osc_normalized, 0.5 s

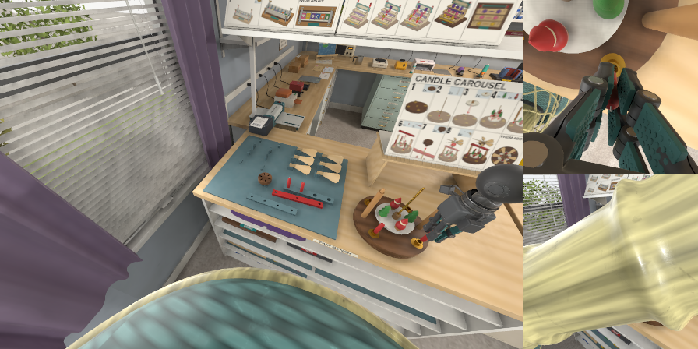R 575 -365 124, 0 1 -100, 13 -99 -1, 7. Camera 125 29 661, 64 26 -72, 38 -93 0

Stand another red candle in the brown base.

[0.009, 0.005, -0.008, 0.000, 0.000, 0.001, 0.99]
